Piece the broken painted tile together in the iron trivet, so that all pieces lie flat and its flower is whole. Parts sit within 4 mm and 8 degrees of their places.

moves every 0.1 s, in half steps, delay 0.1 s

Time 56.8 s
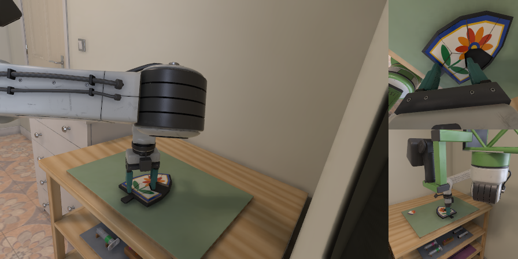C520 R469612395500600500591500541068e491522322

hold
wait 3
R500492500
R500484500
R498478502500498500500
R497476510500496500504
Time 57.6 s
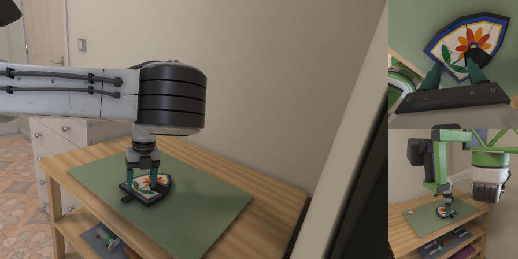C520 R469610395500600500591500541062e491521322

R491478535500486500500
R486486563500472500500
R478494594500460500500
R473498613500452500500
R472498623500446500500
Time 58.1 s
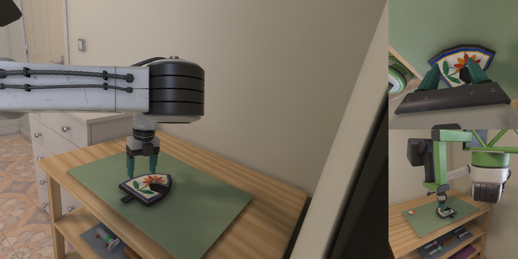C520 R465607411500600500580500560066e491521334

R472500625500444500500
R469500627500444500500
R469500627500446500500
R472504625502446498500
R472508623502446498500
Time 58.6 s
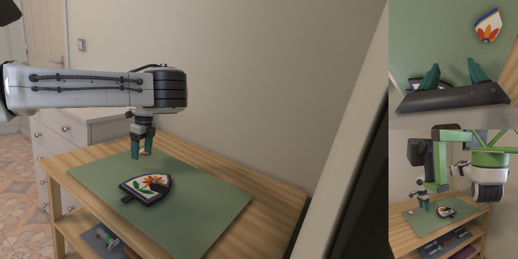C520 R458607444500600499541501591066e484526366

R473512611502450500500
R480514594502458500500
R488514563502474498500
R494510533500486498500
R500506512
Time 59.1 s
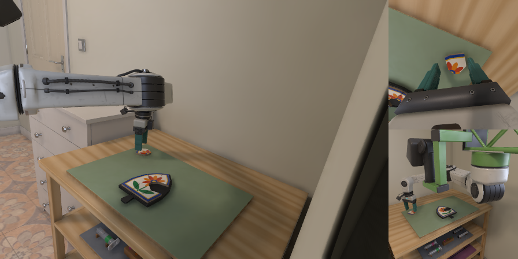C520 R452610468500600500506500600066e469533388

hold
hold
R500498498
hold
hold
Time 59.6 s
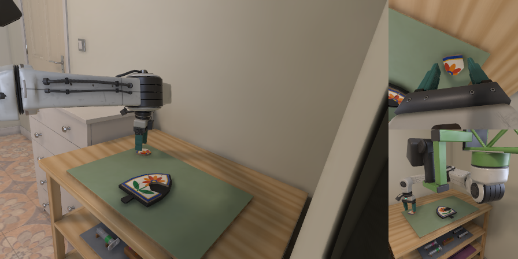C520 R452611469500600500504500600066e468534390

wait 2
R500504500
R500510500
R500518500
R500520500502500500500
R500518500
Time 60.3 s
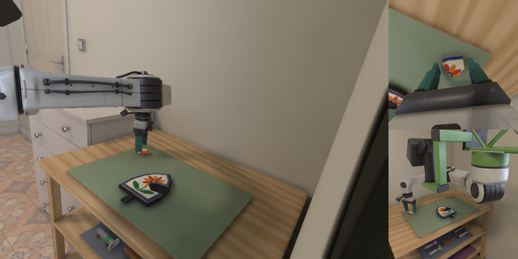C520 R452613469500600500505500600066e468535390

R500514500
R500510500
hold
R500500500
hold
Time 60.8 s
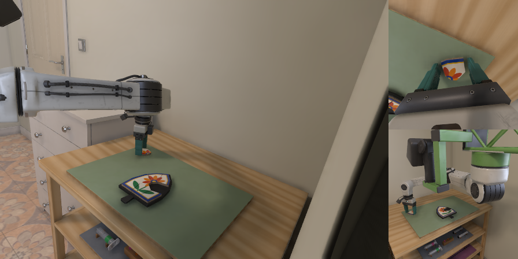C520 R452616469500600500505500600066e468537390

hold
R500498500500500500481
hold
hold
hold
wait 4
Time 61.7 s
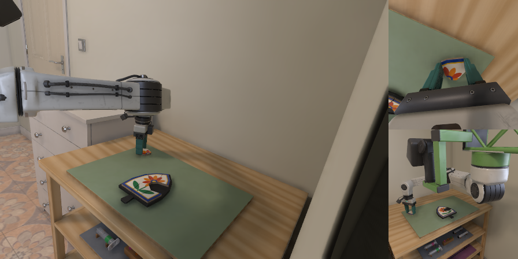C520 R452616469500600500505500600052e468537390

hold
hold
R500492500
R501482496500504500500
R506472487500520500497
R511468475500534500500
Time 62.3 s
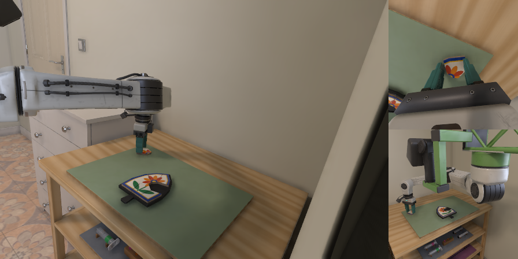C520 R452614468500600501507499600047e468536390

R509478481500526500500
R503492492
hold
hold
R500500500500506500522
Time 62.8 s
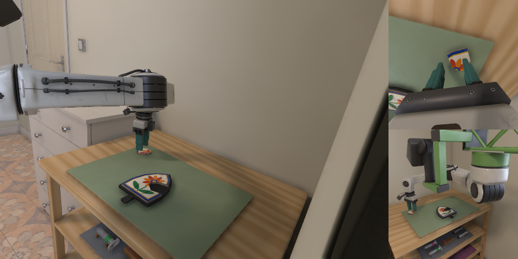C520 R454610466500600501522499598045e471533387

R500500500500516500500
R500498502500536500500
R498498504500558500500
R498498504500576500500
R498500504500588500500
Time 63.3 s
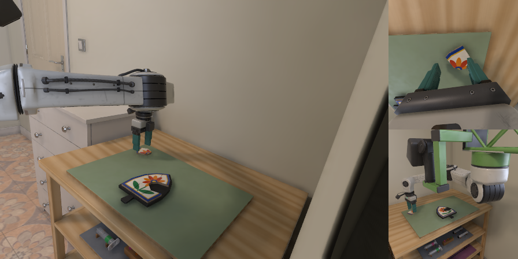C520 R454610466500600500552500586067e470533387

R499500504502592500500
R499498504502594500500
R499498504500594502500
R498498504500594502500
R498500504500594500500
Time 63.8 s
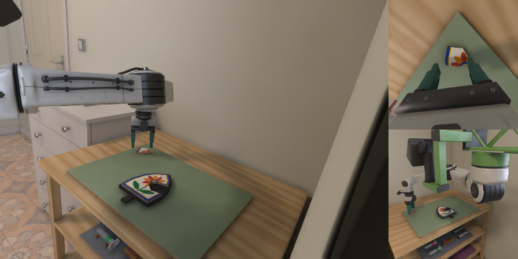C520 R453610467500600500598500518067e470532388

R498500504500594500500
R497500506500594500500
R497498506500594500500
R498498504500594500500
R499500504500594500500
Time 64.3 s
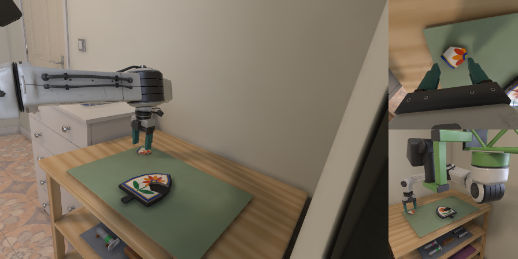C520 R453610469500600500578500438067e468531390

R498500504500594500500
R498500504500592500500
R498500504500584500500
R499500504500570500500
R500500502500546500500
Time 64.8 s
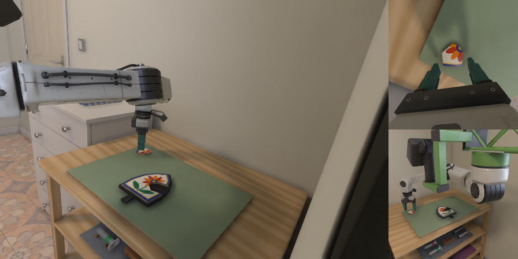C520 R452610470500600500509500400067e467530391

R500500500500526500500
hold
hold
hold
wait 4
R500506500
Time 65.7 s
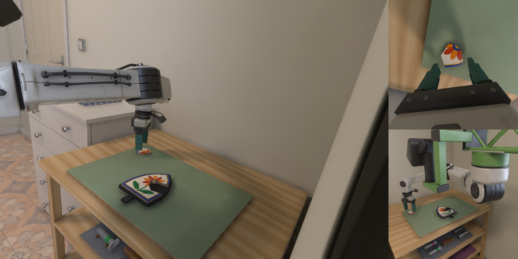C520 R452611470500600500492500400067e467530391

R500512500
R498518500500498500500
R498520500
R500520502500498500500
R500514502
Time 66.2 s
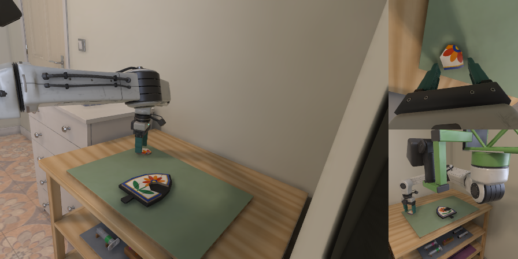C520 R452615470500600500493500400067e466532392

R500508500
R500504498
hold
R500500500
hold
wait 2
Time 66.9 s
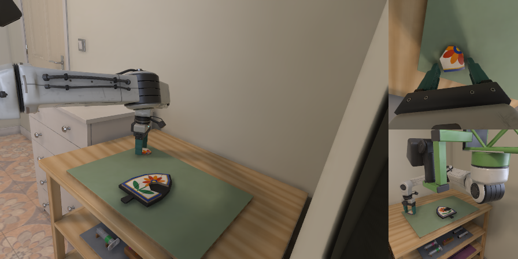C520 R452616470500600500494500400067e466534392

R500500500500500500480
hold
hold
hold
hold
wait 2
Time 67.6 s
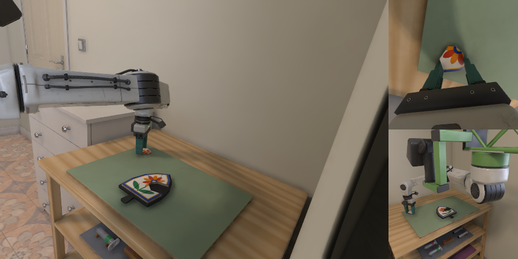C520 R452617470500600500494500400052e466534392

hold
R500490498
R501480496500496500500
R506470485502482500500
R514464470500464500500
R525466449500442500500
R531474433500422500500
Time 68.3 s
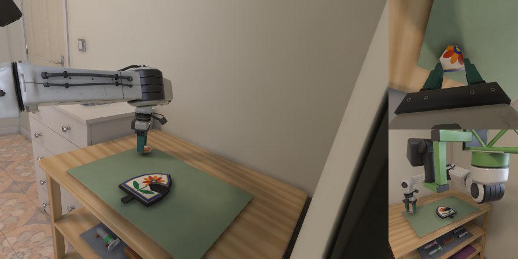C520 R454611467500600500507500400052e469530389

R536484424500410500500
R537494420498406500500
R539498420498406500500
R539498420498406500500
R537500420500404500500
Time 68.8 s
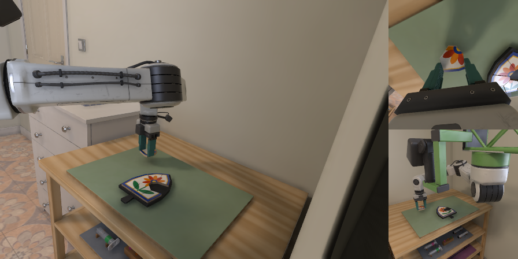C520 R463608447500600500576500435052e481525370

R537500418500404500500
R537500418498404500500
R537500420498404500500
R537500420498404500500
R539498420498404500500
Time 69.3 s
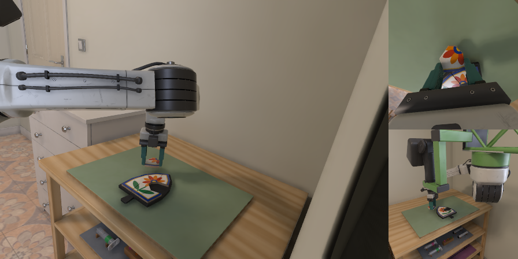C520 R472608426500600500599500516052e489524349

R539500420498406500500
R537504420500408500500
R534506428500414500500
R528508441498428500500
R517508462498452500500
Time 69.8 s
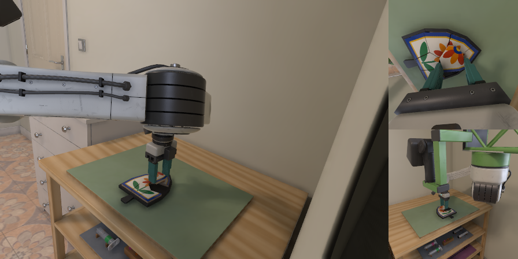C520 R482608406500600501554499584052e492523327

R509506479500474500500
R503502492500488500500
hold
R500500500
hold
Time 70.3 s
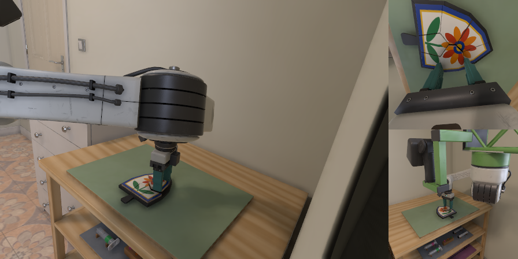C520 R485610400500600500532500595052e492524322

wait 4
R500500500
R500502500
R500504500
R500506500
R500506500
R500506500
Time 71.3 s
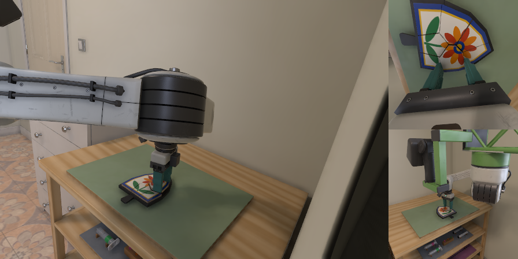C520 R485611400500600500532500595052e492524322

R500506500
hold
R498502500
hold
hold
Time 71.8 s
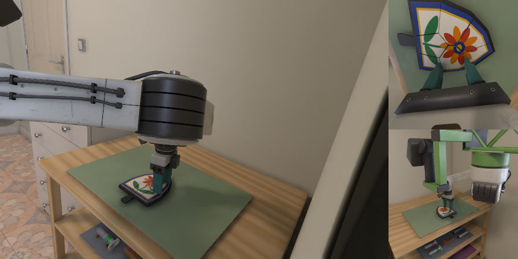C520 R485612400500600500532500595052e492525323

hold
hold
hold
R500500500500500500510
R500500500500500500505
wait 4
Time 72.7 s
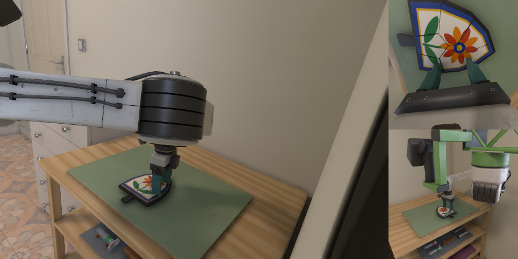C520 R485613400500600500532500595058e492525323

hold
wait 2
R500488500
R500476500500500500537
R500460498
R500448498
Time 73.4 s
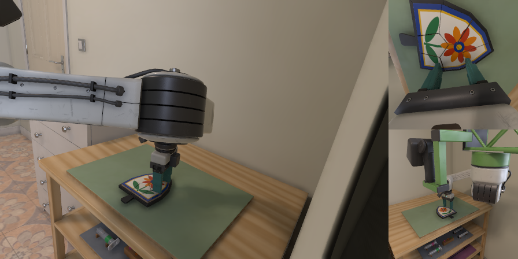C520 R485610400500600500532500595057e492524322

R500436500
R500432502
R500434500
R500442500
R500456500
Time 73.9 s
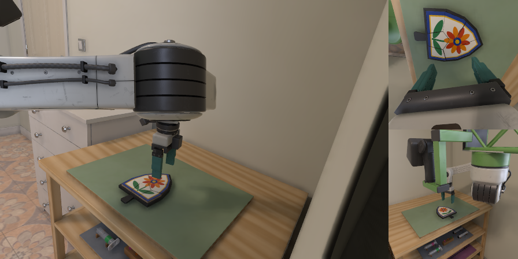C520 R485594400500600500532500595090e490514320

R500470500
R500484498
hold
hold
hold
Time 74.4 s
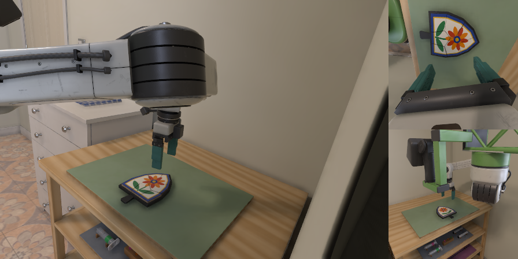C520 R485587400500600500532500595094e489511319

hold
hold
hold
hold
hold
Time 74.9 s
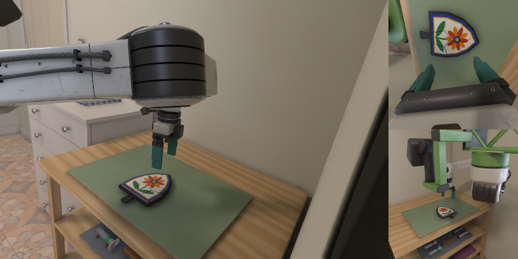C520 R485588400500600500532500595094e489511319

hold
hold
hold
hold
hold
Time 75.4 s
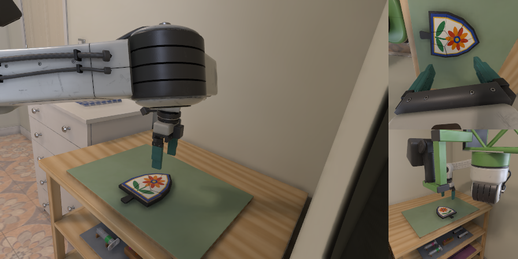C520 R485588400500600500532500595094e489511319

done
